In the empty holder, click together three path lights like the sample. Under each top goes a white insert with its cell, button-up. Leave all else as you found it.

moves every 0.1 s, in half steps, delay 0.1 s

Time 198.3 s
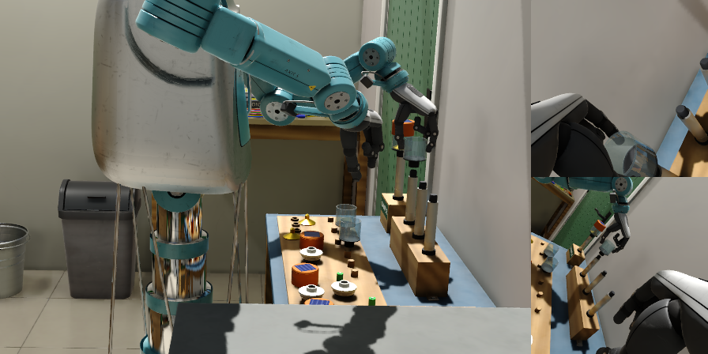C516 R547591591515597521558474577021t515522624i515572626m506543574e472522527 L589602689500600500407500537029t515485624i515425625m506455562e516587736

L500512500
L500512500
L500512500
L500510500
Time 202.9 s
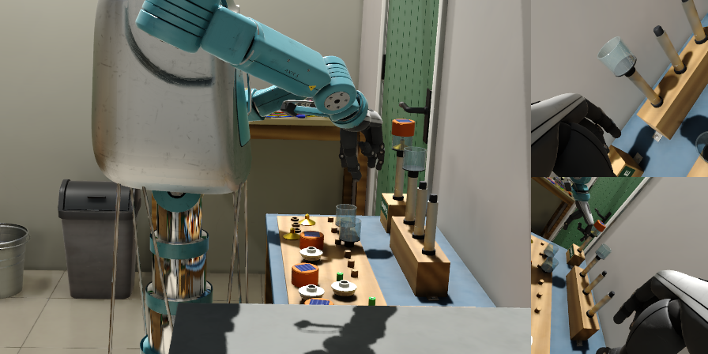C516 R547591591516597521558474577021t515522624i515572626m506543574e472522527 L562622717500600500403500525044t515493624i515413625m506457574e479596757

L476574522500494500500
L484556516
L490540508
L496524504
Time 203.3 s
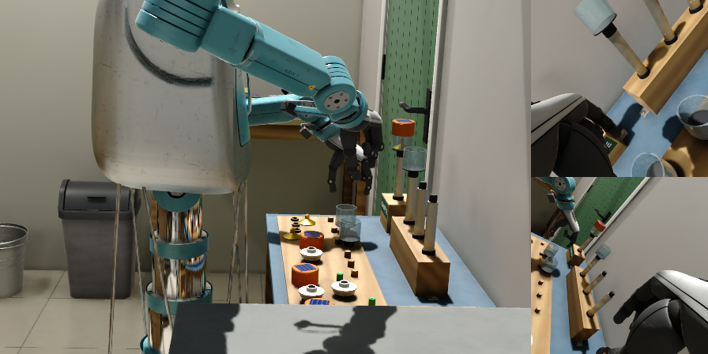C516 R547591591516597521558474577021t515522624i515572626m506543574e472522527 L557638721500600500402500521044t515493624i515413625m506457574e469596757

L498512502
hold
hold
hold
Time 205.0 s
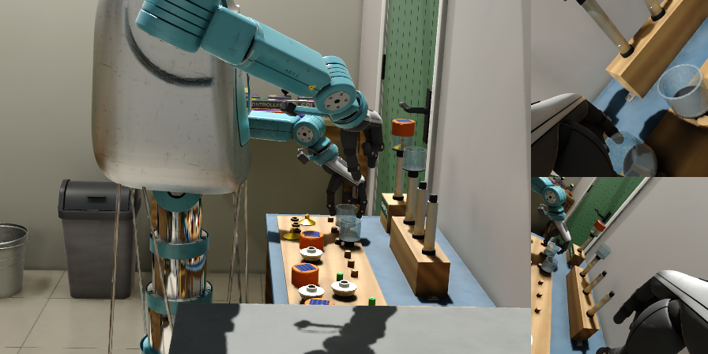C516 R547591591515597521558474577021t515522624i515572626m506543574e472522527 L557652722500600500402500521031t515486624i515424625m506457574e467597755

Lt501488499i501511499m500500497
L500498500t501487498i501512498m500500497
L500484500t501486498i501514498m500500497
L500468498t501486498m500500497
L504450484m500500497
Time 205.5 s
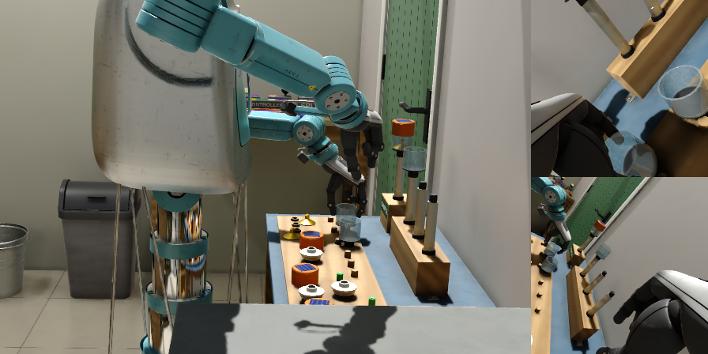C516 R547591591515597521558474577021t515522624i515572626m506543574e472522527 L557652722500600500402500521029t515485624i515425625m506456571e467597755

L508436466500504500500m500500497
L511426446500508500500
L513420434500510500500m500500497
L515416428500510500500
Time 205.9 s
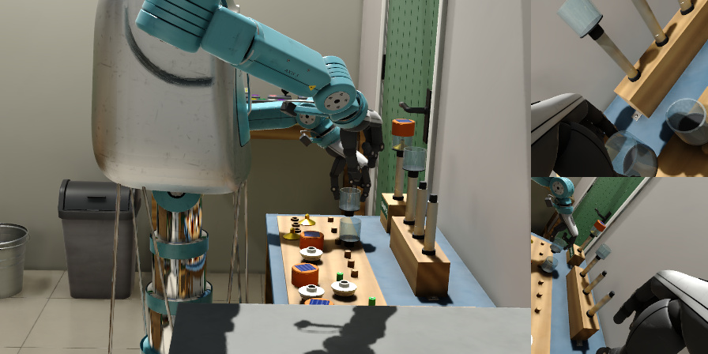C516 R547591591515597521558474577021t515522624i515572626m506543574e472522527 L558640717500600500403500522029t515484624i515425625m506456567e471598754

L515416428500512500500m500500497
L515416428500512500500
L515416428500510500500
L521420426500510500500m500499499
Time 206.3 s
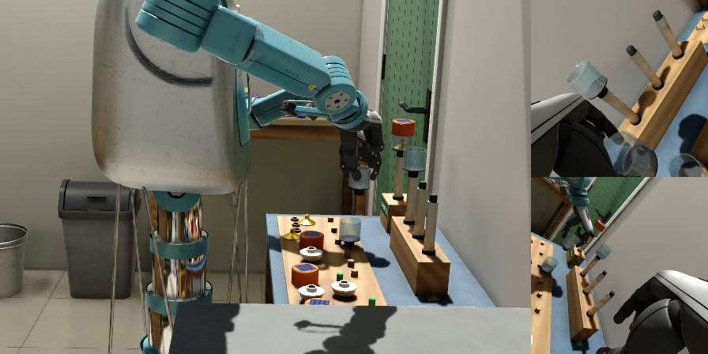C516 R547591591515597521558474577021t515522624i515572626m506543574e472522527 L561620700500600500405500531029t515484624i515425625m506456564e484599747

L531426424500512500500
L547438421500512500500e601468459
L561454421498512500500e608448481
L575472427498512500500e604436493
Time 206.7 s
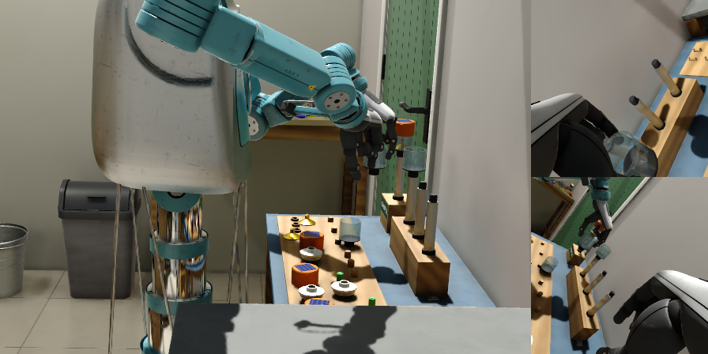C516 R547591591515597521558474577021t515522624i515572626m506543574e472522527 L568605683501600500408500539029t515484624i515425625m506455563e503596736

L581486433498512500500e592430491
L575494443498510500500e576434489
L563498453498508500500e554450481
L542506471e528476480
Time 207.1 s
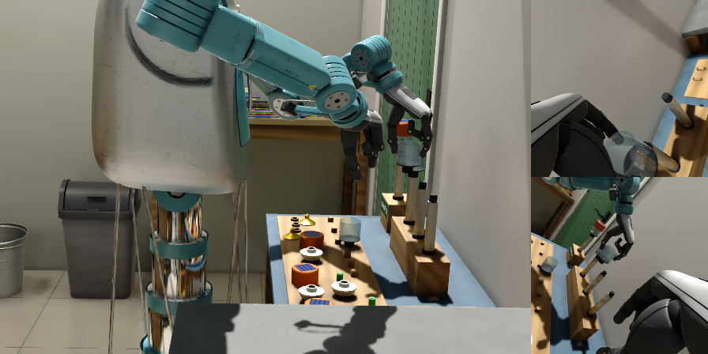C516 R547591591516597521558474577021t515522624i515572626m506543574e472522527 L584600669500600501411500546029t515484624i515425625m506455563e523581733

L522514484
L508512494
hold
hold
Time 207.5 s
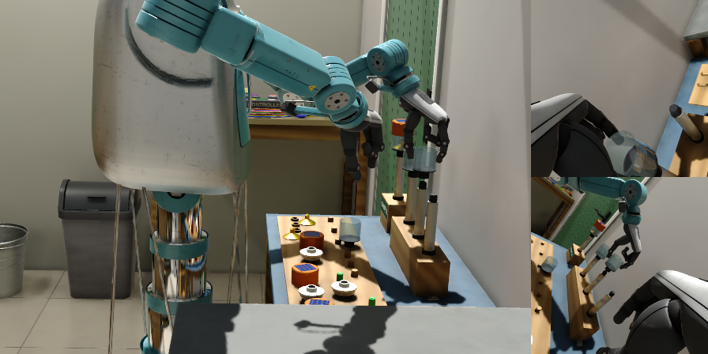C516 R547591591515597521558474577021t515522624i515572626m506543574e472522527 L590602665500600500412500548029t515484624i515425625m506455563e526578730

L500506502
L500510502498500500500
L500512500
L500512500
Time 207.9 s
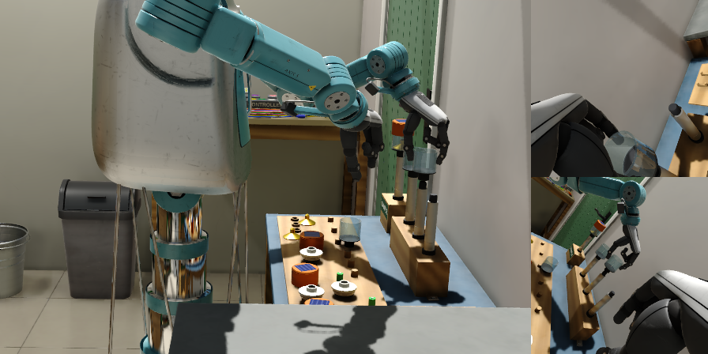C516 R547591591515597521558474577021t515522624i515572626m506543574e472522527 L590603665500600499412500548029t515484624i515425625m506455563e526579730

L500512500t500487498
L500510500
L500506500
hold
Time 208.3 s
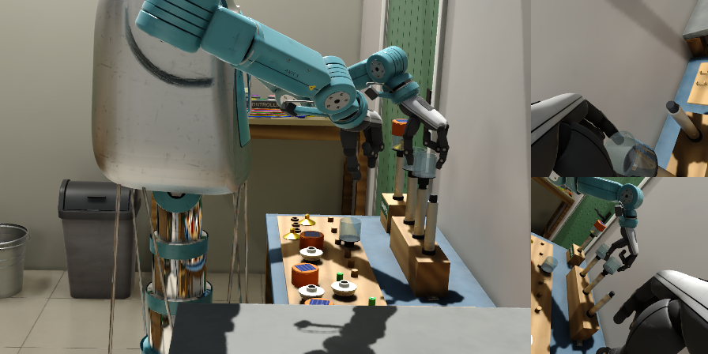C516 R547591591515597521558474577021t515522624i515572626m506543574e472522527 L590605665500600499412501548029t515484624i515425625m506455563e525580730

hold
L500508500t501483498i503517497
L500514502t502474494i504526493
L500518502t502471493i504529491
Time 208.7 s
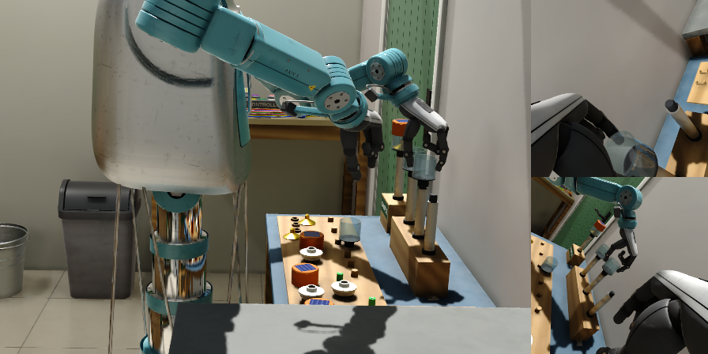C516 R547591591515597521558474577021t515522624i515572626m506543574e472522527 L590607665500600499412500548029t515484624i515425625m506455563e525580730

L498518502t502470493i503530491
L498524502
L498530504
L498536506
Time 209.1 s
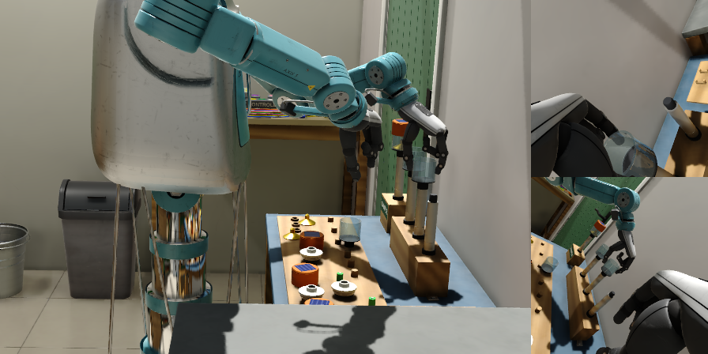C516 R547591591516597521558474577021t515522624i515572626m506543574e472522527 L590608665501600498412502548029t514484624i515426625m506455563e524581731

L496536506
hold
L494528502
hold
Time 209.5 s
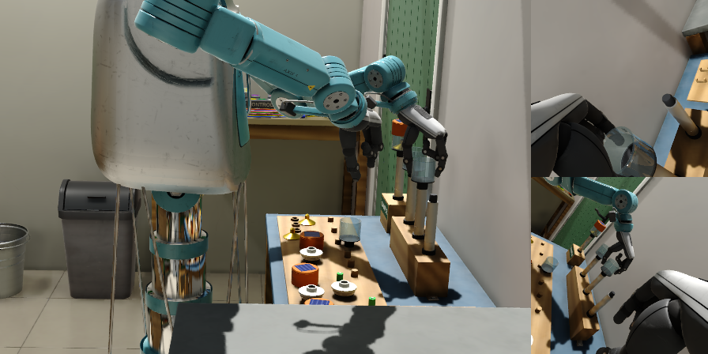C516 R547591591516597521558474577021t515522624i515572626m506543574e472523527 L590610665502600498412503548028t513484624i515427625m506455563e523582731

hold
L496520502
L496512500t503477496i503521495
L498506500t501492499i501507499
L498500498t500501500i500499500
L498498498t500501500i500499500
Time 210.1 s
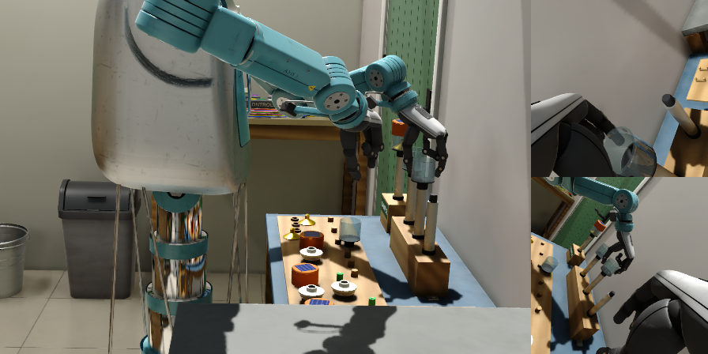C516 R547591591515597521558474577021t515522624i515572626m506543574e472523527 L590610665501600499412501548028t513484624i515426625m506455563e523581731

L500496498t500502500i500499500
Lt500502500i500498500
Lt501505500i500494500m500500502
Lt502508500i500489500m500501506
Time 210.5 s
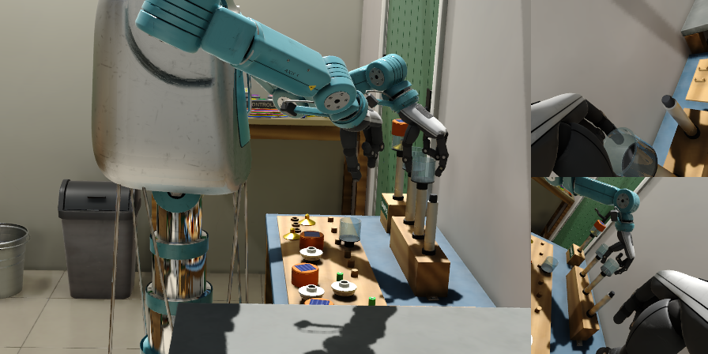C516 R547591591515597521558474577021t515522624i515572626m506543574e472522527 L590609665500600499412501548032t512487624i515424625m506455563e524581730

Lt502506500i500491500
Lm500500506
L500494500t501500500m500500506
L500480500
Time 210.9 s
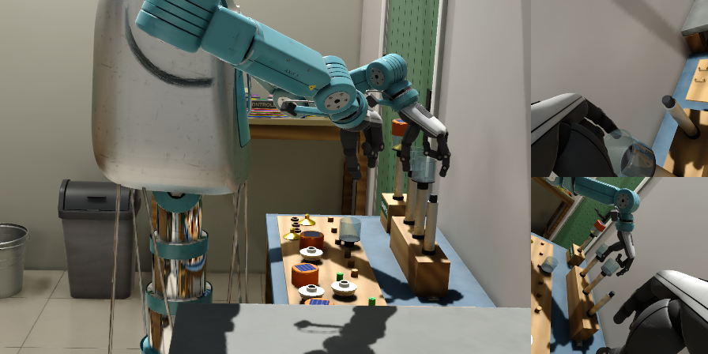C516 R547591591516597521558474577021t515522624i515572626m506543574e472522527 L590609665500600499412500548043t514493624i515414625m506456569e524581730

L500462500
L500444500
L488442510m500500501
L466454530500498500500
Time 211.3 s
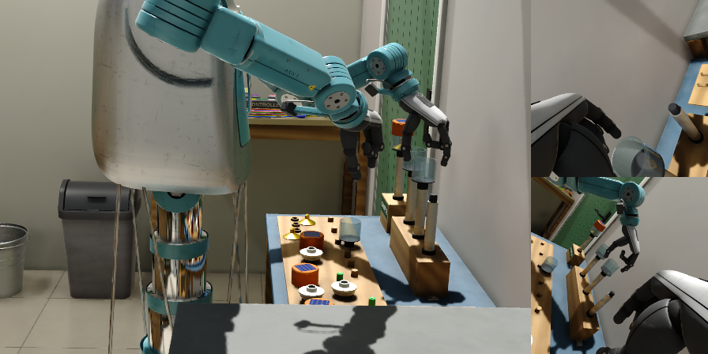C516 R547591591515597521558474577021t515522624i515572626m506543574e472522527 L590602665500600499412501548043t515493624i515414625m506456574e526579730

L445474549500496500500t500501500i500499500
L431496561500494500500
L429520563502492502500
L433542561502492502500
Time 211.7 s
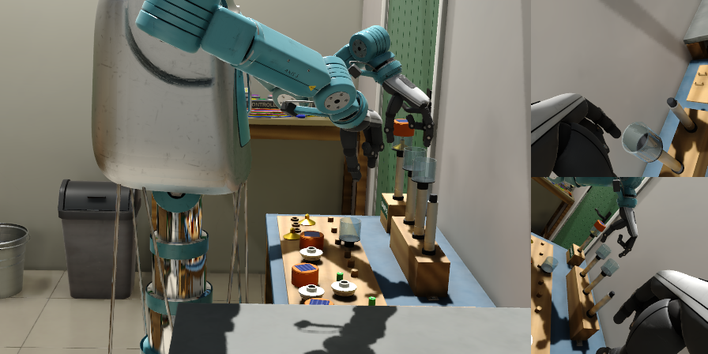C516 R547591592515597521558474577021t515522624i515572626m506543574e472523527 L579595674501600498411501546044t515493624i515413625m506456574e522581739

L443564553502492502500
L455582543500494502500
L464590534500494500500e431522543
L468594532502494500500
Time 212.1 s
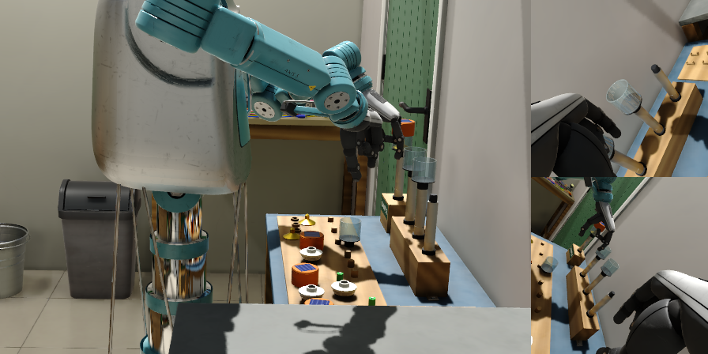C516 R547591592515597521558474577021t515522624i515572626m506543574e472523527 L567608685500600499409500541044t515494624i515413625m506456574e508588751

L470594530502494500500
L470594530500494500500
L472584528500494500500
L476572524500494500500
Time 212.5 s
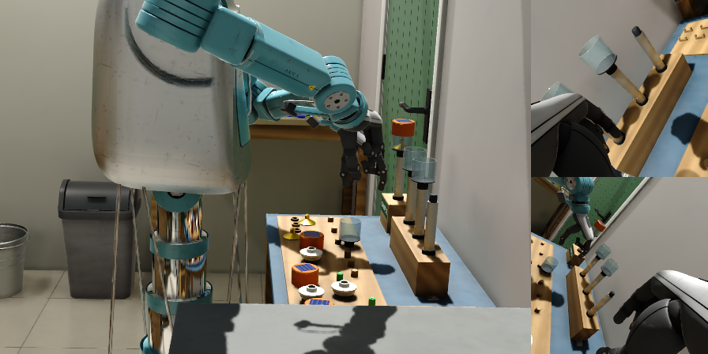C516 R547591591515597521558474577021t515522624i515572626m506543574e472522527 L561628691500600500407500537044t515494624i515413625m506456574e494591758

L484556518
L490540510500498500500
L496524504
L498512500
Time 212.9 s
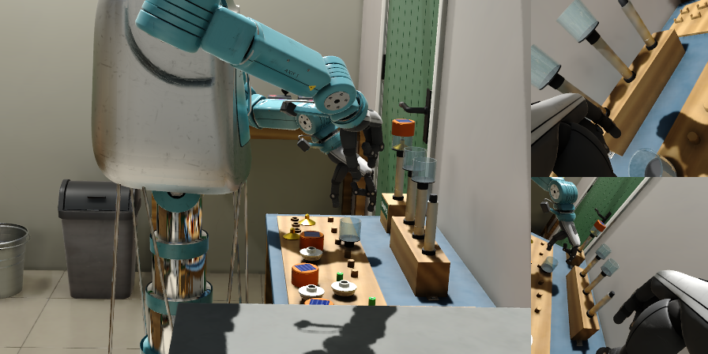C516 R547591591515597521558474577021t515522624i515572626m506543574e472522527 L557640695500600500406500534044t515494624i515413625m506456574e486593760

L500502500
hold
hold
L500508500
L500516500
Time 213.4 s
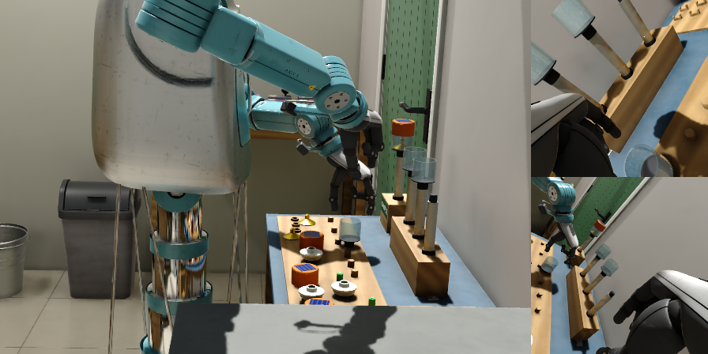C516 R547591591515597521558474577021t515522624i515572626m506543574e472522527 L556642696500600500406500534044t515494624i515413625m506456574e486593759

L500526500
L500532500t500497500i500504500
L500534500t500495500i500506500
L500532500
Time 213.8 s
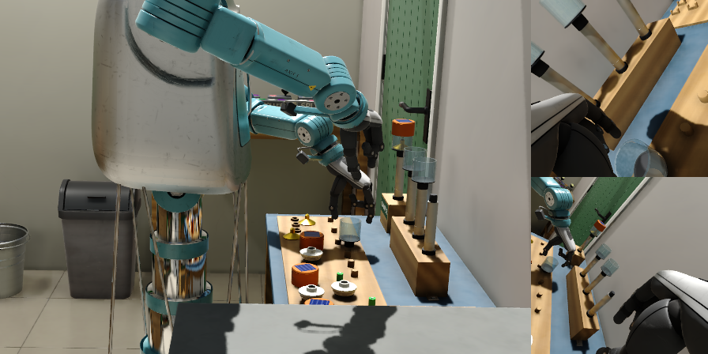C516 R547591591515597521558474577021t515522624i515572626m506543574e472522527 L556647695500600500406500534042t515493624i515415625m506456574e485594758

L500524500t500496500i500506500
L500516500t500496500i500505500
L500508500i500505500
Lt500496500i500505500
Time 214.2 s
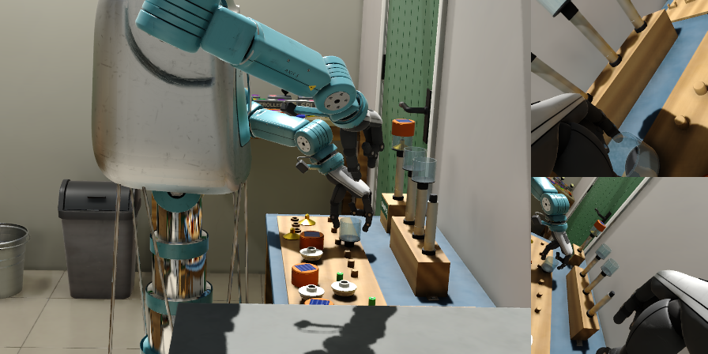C516 R547591591515597521558474577021t515522624i515572626m506543574e472522527 L557652696500600500406500534033t515487624i515422625m506456574e484595757

Lt500496500i500505500
Lt500501500i501500500
Lt501496500i501504500m500500499
Lt501490499i501509499m500500497
L500498500t501486498i501513498
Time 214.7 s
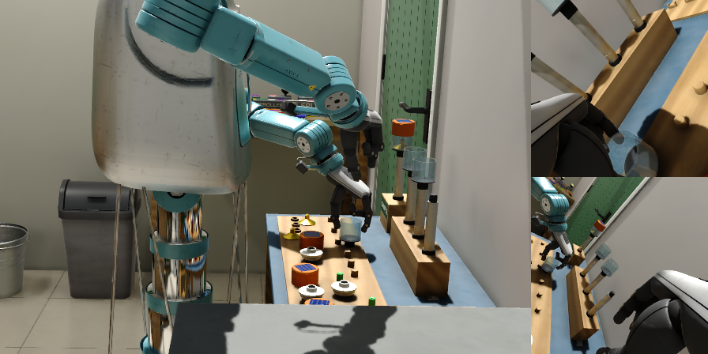C516 R547591591515597521558474577021t515522624i515572626m506543574e472522527 L557652696500600500406500534032t515487624i515424625m506456574e484595757

L500486500m500500497
L500470496t500486498i501514497m500500497
L506454482500502500500m500500497e520494500
L514444464500504500500m500500497
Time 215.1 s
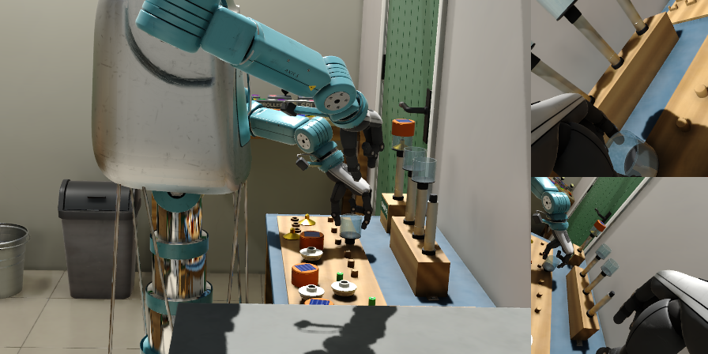C516 R547591591515597521558474577021t515522624i515572626m506543574e472522527 L556649695500600500406500534029t515484624i515425625m506456570e484594757

L521436444500508500500t501486498m500500497
L525432428500512500500
L529430422500512500500m500500497
L529430422500512500500
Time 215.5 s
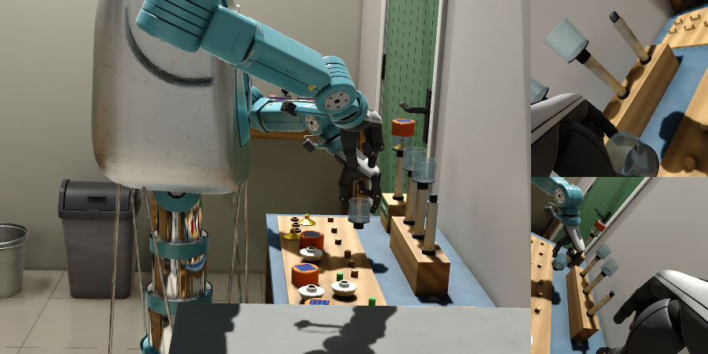C516 R547591591515597521558474577021t515522624i515572626m506543574e472522527 L561636684501600500408501539029t515484624i515425625m506456567e493594752

L529430422500512500500m500500497
L531430420500514500500
L533430422500514500500
L535430424500512500500m500499499
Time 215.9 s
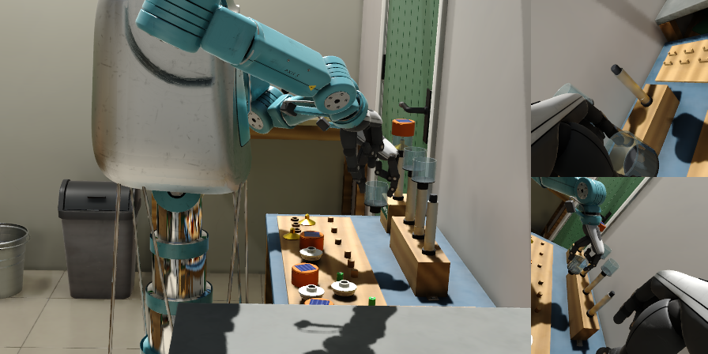C516 R547591591515597521558474577021t515522624i515572626m506543574e472522527 L566623670500600500411500546029t515484624i515425625m506456564e507592738

L543432427498512500500
L553436431498512500500
L563440437500512498500
L567446445500512498500e559436447
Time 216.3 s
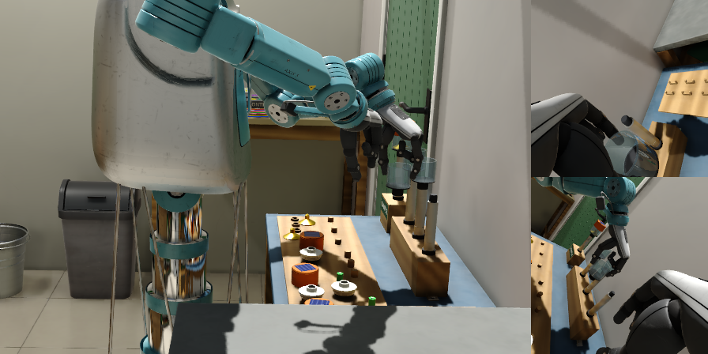C516 R547591591515597521558474577021t515522624i515572626m506543574e472522527 L576607652500600500417500555029t515484624i515425625m506455563e521584723

L563464453498512500500e552434467
L550486463498510500500e542440483
L530508480498506498500e526464498
L512522494498504498500e508490506
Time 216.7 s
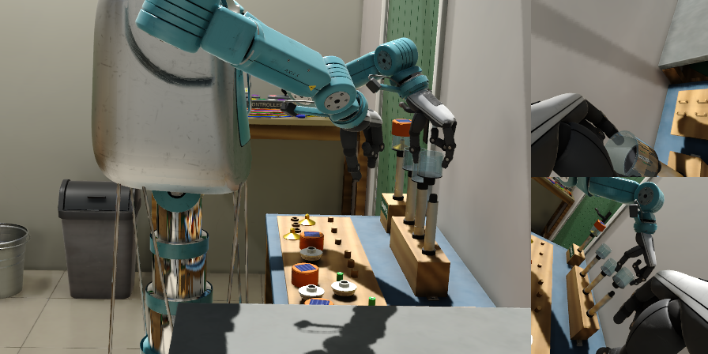C516 R547591591516597521558474577021t515522624i515572626m506543574e472522527 L589599641500600500422500562029t515484624i515425625m506455563e532571715

L504518502
L500508502
L498502500500500500500
hold
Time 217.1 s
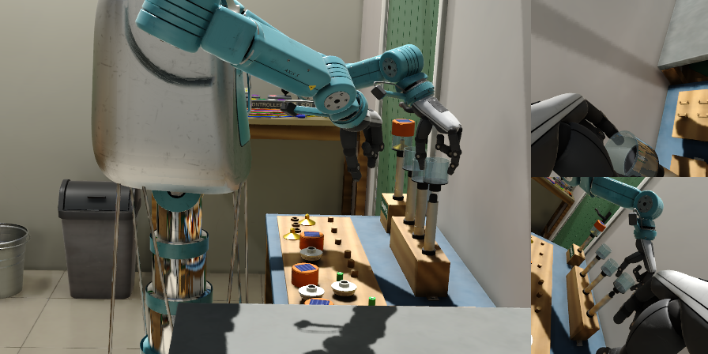C516 R547591592515597521558474577021t515522624i515572626m506543574e472522527 L591602641501600499423501564029t515484624i515425625m506455563e533570716

hold
L500504500
L500510498500500502500e504494504
L500512498e508492506
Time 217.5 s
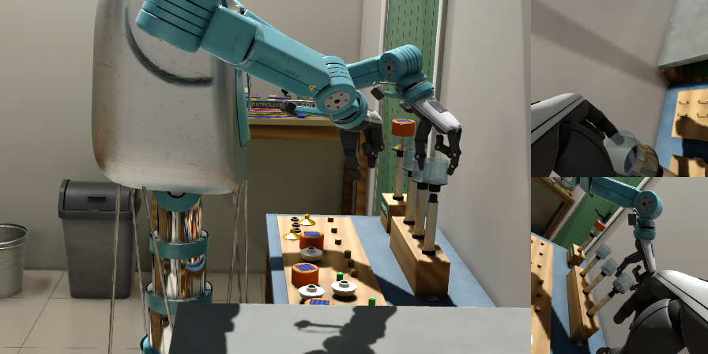C516 R547591591515597521558474577021t515522624i515572626m506543574e472522527 L591602641501600499423501564029t515484624i515425625m506455563e532570716

L500510500e506494506
L500512502e502500504
L500510502
hold
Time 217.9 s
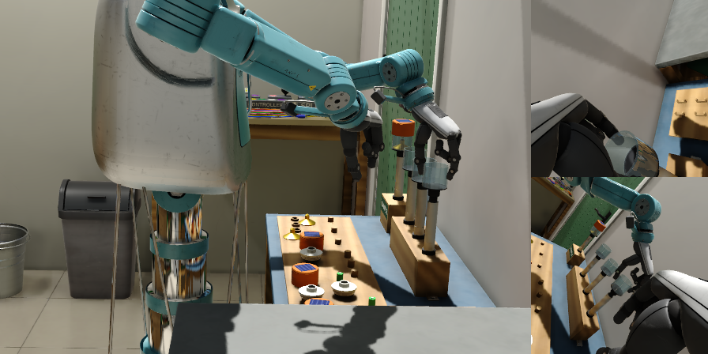C516 R547591591515597521558474577021t515522624i515572626m506543574e472522527 L590604640500600499423500564029t515484624i515425625m506455563e533569717

hold
hold
L500508500t501479496i503521495m500500501
L500514500t501471493i504528492
L500518500t502470493
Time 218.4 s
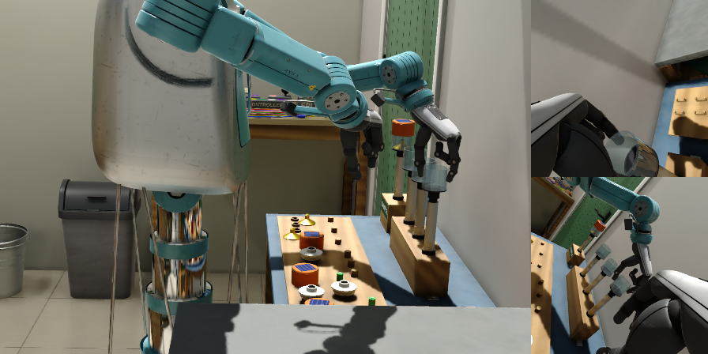C516 R547591591516597521558474577021t515522624i515572626m506543574e472522527 L590606640500600499423500564029t515484624i515426625m506455563e533569717

L498520502i504529492m500500499
L498524504
L498530504
L498534504
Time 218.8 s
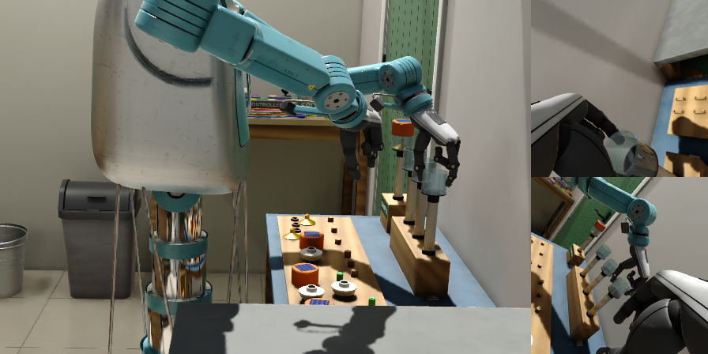C516 R547591592516597521558474577021t515522624i515572626m506543574e472522527 L590608640500600498423501564028t515484624i516426625m506455563e532570717

L500532506
L498528506
hold
hold
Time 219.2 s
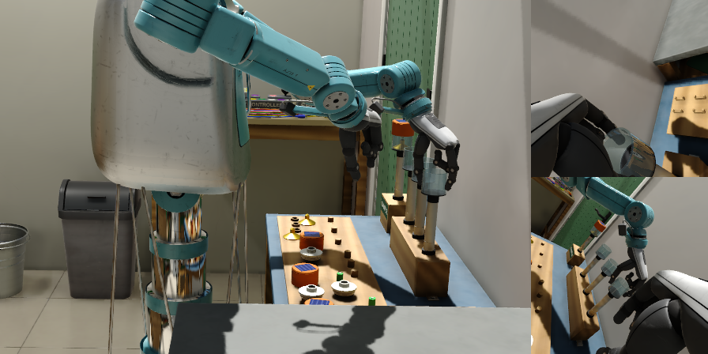C516 R547591592516597521558474577021t515522624i515572626m506543574e472522527 L590610640501600498423502564028t514484624i516426625m506455562e532571717

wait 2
L498518504
L500512504t503477496i502522495
L500506502t501492499i501508499
L500500500t500501500i500499500
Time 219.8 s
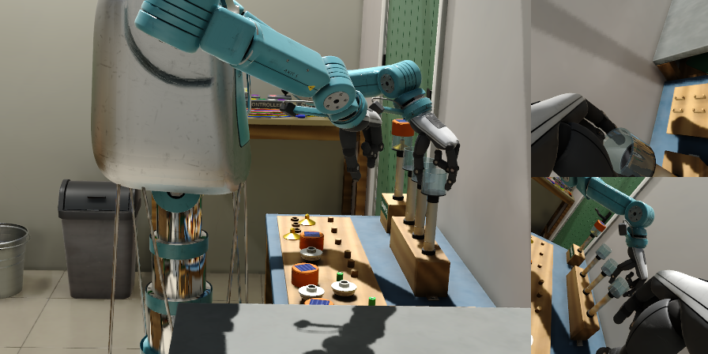C516 R547591591516597521558474577021t515522624i515572626m506543574e472523527 L590610640501600498423502564028t514484624i516426625m506455562e532571717

L500498500t500501500i500499500
L502496500t500502500i500499500
Lt500502500i500498500
Lt500505500i500494500m500500502
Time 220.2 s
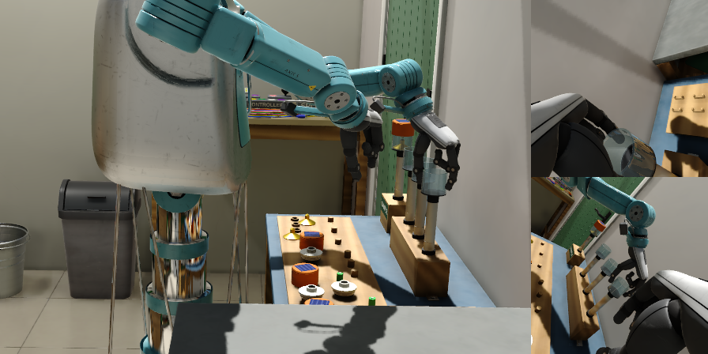C516 R547591591515597521558474577021t515522624i515572626m506543574e472522527 L590609640500600499423500564032t514486624i516424625m506455562e532571717

Lt501508500i500490500m500501506
Lt501506500i499492500m500501509
Lt501503500m500501508
L500494500m500500506
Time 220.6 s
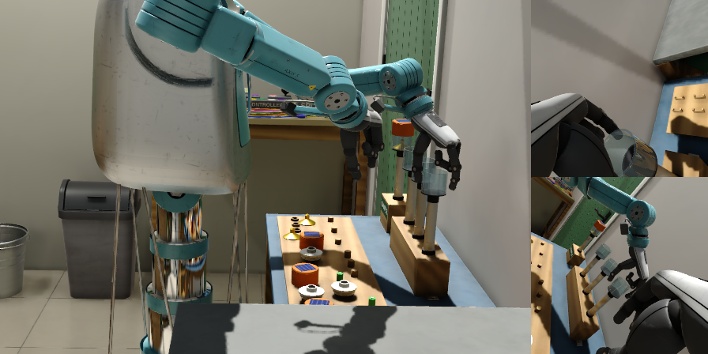C516 R547591591516597521558474577021t515522624i515572626m506543574e472522527 L591609640500600499423500564042t515493624i516415626m506456568e532570716

L500480500t500499500
L500460500
L500442500m500500501
L490432510500498500500
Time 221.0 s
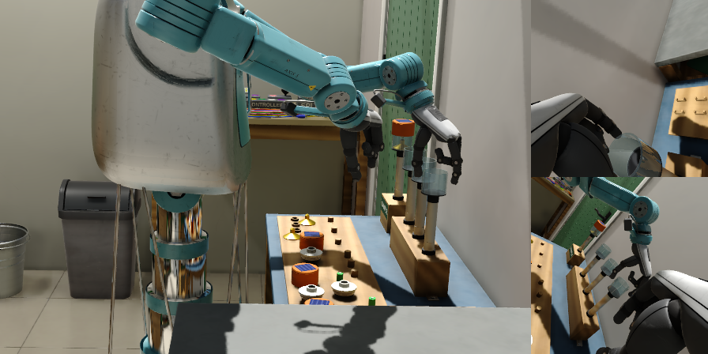C516 R547591591515597521558474577021t515522624i515572626m506543574e472522527 L591606640500600499423500564043t515493624i515414625m506456573e533569717

L474430532500494500500
L457444557500492500500t500495500i500505500
L445464573502488500500t500490500i500510500e491510572
L441490581502486502500t500489500i500512500
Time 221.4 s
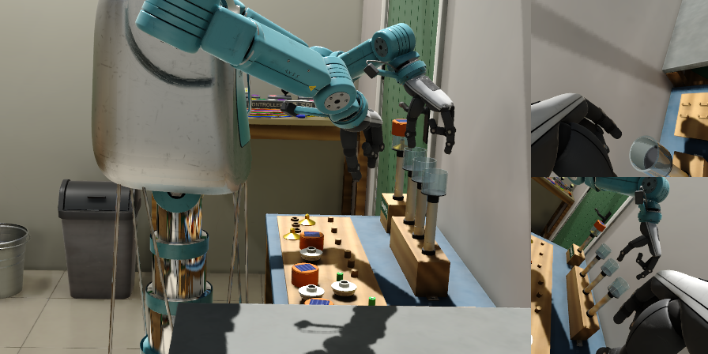C516 R547591591515597521558474577021t515522624i515572626m506543574e472522527 L586591647501600499421501561041t515492624i515415625m506456574e535567723

L445518583500486502500t500490500i500512500
L449540583500488502500t500491500i500505500
L453554583502488502500t500492500i500505500
L455558581502486502500t500499499i500504499
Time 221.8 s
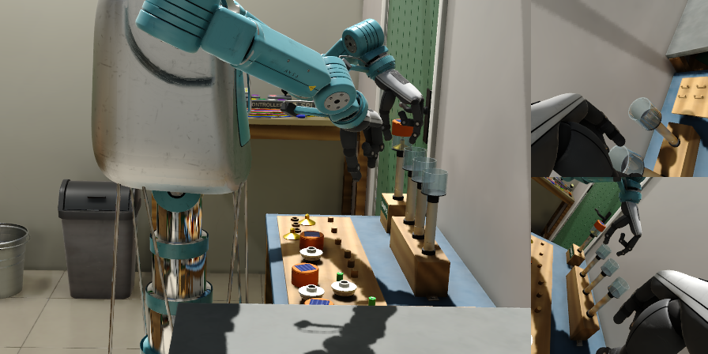C516 R547591591515597521558474577021t515522624i515572626m506543574e472522527 L574593664501600499415501553023t515480624i515428626m506456574e528573740

L457560577500486502500t501492498i501514497m500500498
L457560577500488500500t500498500i500502500m500500501
L457558579502488500500t501492499i501506499m500500499
L457558579502488500500t500503501i499495501m500500501
